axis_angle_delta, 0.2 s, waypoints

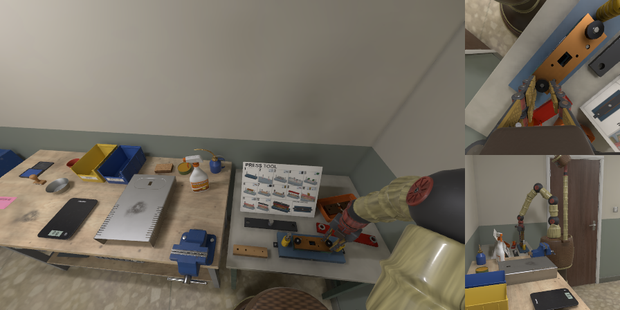R 370 -241 940, 0 0 -100, 74 67 0, 27. Base. Camera 59 193 1753, 73 3 -68, 5 -100 0

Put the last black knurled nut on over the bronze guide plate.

position: -0.1 0.1 -0.2; rotation: -0.99 -0.06 0.11 0.2; gripper: 1.6
base: 0.0 0.0 0.0
